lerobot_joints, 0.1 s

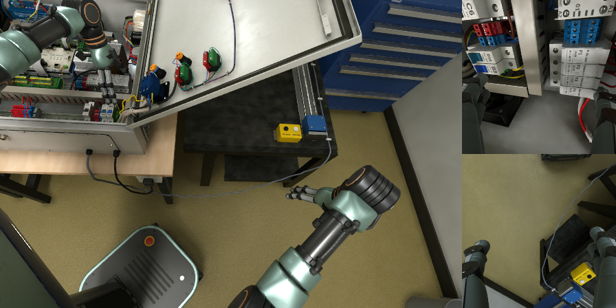R joints 25 0 84 0 -110 -90, 545 -236 914, 0 0 -100, 0 100 0, 126, tips 0 -75 146, 12 74 147, -12 74 147. L joints 16 41 58 57 -91 -163, 436 493 827, -6 -34 -94, 77 58 -26, 126, tips 0 80 143, 12 -74 146, -12 -74 147. Torso joints 798. Camera 241 -80 1535, 38 17 -91, 68 -72 15
{"right_j1.pos": 25.5, "right_j2.pos": -0.1, "right_j3.pos": 84.3, "right_j4.pos": -0.2, "right_j5.pos": -109.7, "right_j6.pos": -90.0, "right_grip.pos": 100, "right_thumb_x.pos": 0.0, "right_thumb_y.pos": -74.9, "right_thumb_z.pos": 145.6, "right_index_x.pos": 11.5, "right_index_y.pos": 73.6, "right_index_z.pos": 146.7, "right_middle_x.pos": -11.5, "right_middle_y.pos": 73.6, "right_middle_z.pos": 146.7, "left_j1.pos": 15.7, "left_j2.pos": 40.7, "left_j3.pos": 58.0, "left_j4.pos": 57.1, "left_j5.pos": -91.2, "left_j6.pos": -163.2, "left_grip.pos": 100, "left_thumb_x.pos": 0.0, "left_thumb_y.pos": 79.8, "left_thumb_z.pos": 143.4, "left_index_x.pos": 11.5, "left_index_y.pos": -74.0, "left_index_z.pos": 146.4, "left_middle_x.pos": -11.5, "left_middle_y.pos": -74.1, "left_middle_z.pos": 146.5, "t1.pos": 798.3}

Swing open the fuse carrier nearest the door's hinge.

{"right_j1.pos": 25.4, "right_j2.pos": 0.0, "right_j3.pos": 84.4, "right_j4.pos": 0.0, "right_j5.pos": -109.7, "right_j6.pos": -90.1, "right_grip.pos": 100, "right_thumb_x.pos": 0.0, "right_thumb_y.pos": -74.9, "right_thumb_z.pos": 145.6, "right_index_x.pos": 11.5, "right_index_y.pos": 73.6, "right_index_z.pos": 146.8, "right_middle_x.pos": -11.5, "right_middle_y.pos": 73.6, "right_middle_z.pos": 146.8, "left_j1.pos": 14.0, "left_j2.pos": 41.7, "left_j3.pos": 61.4, "left_j4.pos": 58.7, "left_j5.pos": -92.2, "left_j6.pos": -161.2, "left_grip.pos": 96, "left_thumb_x.pos": 0.0, "left_thumb_y.pos": 73.6, "left_thumb_z.pos": 146.0, "left_index_x.pos": 11.5, "left_index_y.pos": -75.0, "left_index_z.pos": 145.8, "left_middle_x.pos": -11.5, "left_middle_y.pos": -74.1, "left_middle_z.pos": 146.5, "t1.pos": 798.4}
